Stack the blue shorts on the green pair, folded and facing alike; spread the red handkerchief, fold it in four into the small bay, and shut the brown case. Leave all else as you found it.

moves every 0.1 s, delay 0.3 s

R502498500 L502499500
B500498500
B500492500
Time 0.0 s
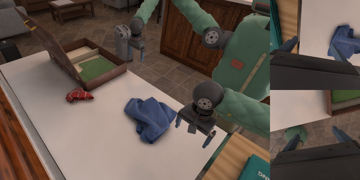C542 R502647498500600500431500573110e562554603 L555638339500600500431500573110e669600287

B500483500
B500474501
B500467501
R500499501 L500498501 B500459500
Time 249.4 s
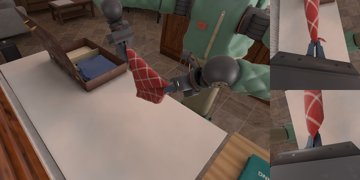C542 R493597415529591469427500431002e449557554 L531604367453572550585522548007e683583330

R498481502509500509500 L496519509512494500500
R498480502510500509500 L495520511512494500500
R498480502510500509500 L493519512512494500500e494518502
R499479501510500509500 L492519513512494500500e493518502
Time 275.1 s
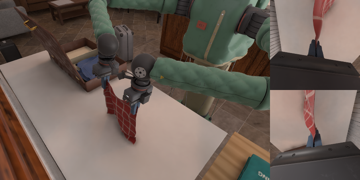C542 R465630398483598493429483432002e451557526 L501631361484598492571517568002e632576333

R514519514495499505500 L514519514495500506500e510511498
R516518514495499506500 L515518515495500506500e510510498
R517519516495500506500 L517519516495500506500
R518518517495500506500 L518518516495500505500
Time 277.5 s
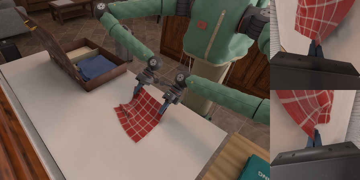C542 R503672433447574459448433447002e449586539 L538673396448574458553567553002e654607333

R508506508 L509506508
hold
R501499501
hold
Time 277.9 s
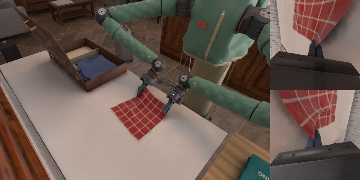C542 R508677438445570455450429450002e450593539 L543677401445570455550571550002e655613335

R501498500500500501500
L501498501
R502498502501501501500 L502498501500500501500
R503499504502502503500
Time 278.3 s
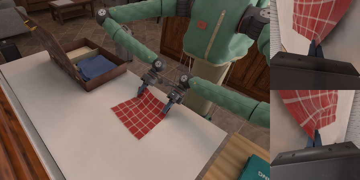C542 R508677438445570456451429450002e450593539 L543678401445571455550571550002e655613335

R505499505503502504500 L503499501501501502500
R505499506504502505500e503500481 L503499501
R505499506504503505500 L503499501501501502500
R505498506504503505500 L503498502
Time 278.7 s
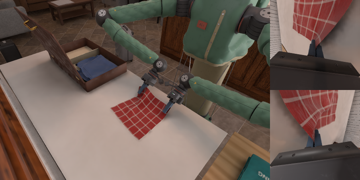C542 R509677439441570458452429449002e450594536 L543677401444570456549571550002e656613335

R505499506504503505500 L503499502500500502500
R505498506504502505500 L503499503500500502500
R504499505503502504500
L501498501500501501500
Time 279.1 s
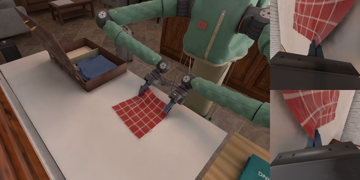C542 R510677442435568465455429446002e451594529 L544677401442569457548572551002e658613335

hold
hold
L501499501
hold
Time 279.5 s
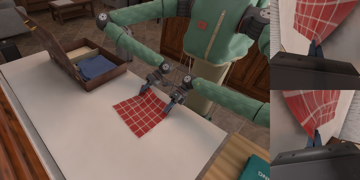C542 R511677443432566468456429445002e452595526 L545677402441569457547572551002e660613335

hold
R500499501
hold
R500499502
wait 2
R501499500500500500510 L500498501500500500510
R501499501500500500508 L501498501500500500508
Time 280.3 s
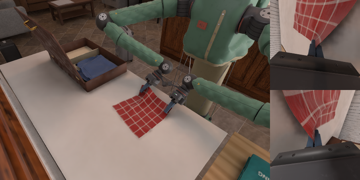C542 R511677443432566468456429445002e452595526 L545677402441569457547572551002e660614335

hold
L501499502
R501498501500500500508 L500499502500500500508e497497499
L501498502
R501498502500500500512 L502497502500500500512
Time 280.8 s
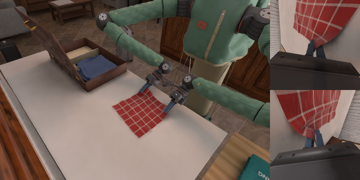C542 R511677443432566468456429445010e452595526 L545677402441569457547572551009e660614335

R502498503
R503497503 L503497503
R505496504 L505496504
R508495507500499499504 L507495506500500499504
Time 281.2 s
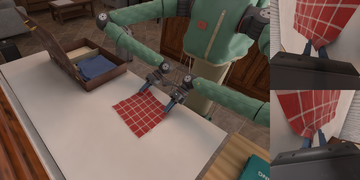C542 R511677443432567468456429445022e452595527 L545677402441569458548572551021e659613334

R511494510500499497500 L509494508
R514492513500499496500 L511492511500499498500
R514491513500500495500e500499506 L513491511501499497500
R514490512500499495500e498496508 L513490511501499497500
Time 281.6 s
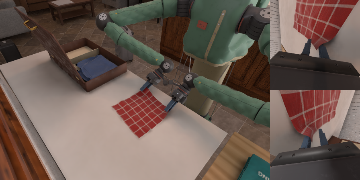C542 R514675445433567468456430444026e452595528 L547676404442569458548571551025e660613334

R511490510501499494500e498494510 L511489509501500497500
R509488508501499493505e498493513 L508488507501500496505
R505486504501499492500e496489517 L505486505502500495500
R502483502501499491509e496485520 L504483504504499494510
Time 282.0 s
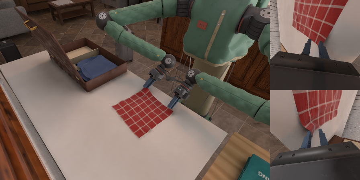C542 R519672450439572467452433444026e451594531 L552672408445572458550569552025e659612334

R500480502502499490500 L504480503505499492500
R500477503503499488505 L503476503506500491504e495478495
R499474502504499486500 L503474505508500490500e494475495
R499473502504499486500 L503473504508500489500
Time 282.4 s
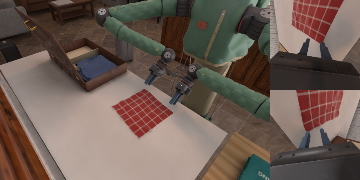C542 R521666452448579468445441442035e449589538 L555666410451578461555563555035e657607333

R499481501502499491500 L503482503505500493500
hold
hold
hold
